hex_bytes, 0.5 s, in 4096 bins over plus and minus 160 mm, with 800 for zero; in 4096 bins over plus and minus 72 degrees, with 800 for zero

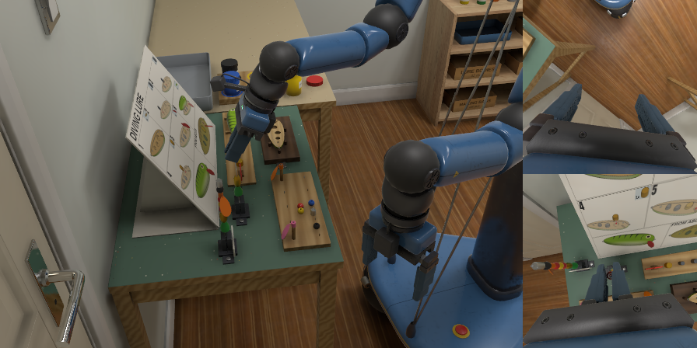R -93 643 898, -46 88 -5, -10 0 100, 13. L 187 682 590, 0 100 0, 65 0 -76, 94. Camera 814, -3 62 79, 100 5 0

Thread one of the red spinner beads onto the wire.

70D8069BF800800800E41800800800800800800000
